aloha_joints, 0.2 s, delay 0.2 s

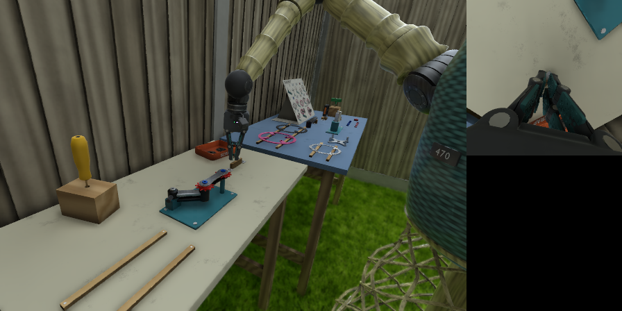R joints 144 44 12 124 -72 -45 -42, 587 -353 67, 0 0 -100, 100 -2 0, 7. Torso joints 594. Camera 609 415 369, -2 -93 -38, -100 0 6
[2.517, 0.770, 0.202, 2.166, -1.254, -0.786, -0.738, 0.06, 0.594]

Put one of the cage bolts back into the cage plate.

[2.554, 0.695, 0.292, 2.154, -1.122, -0.837, -0.599, 0.00, 0.594]
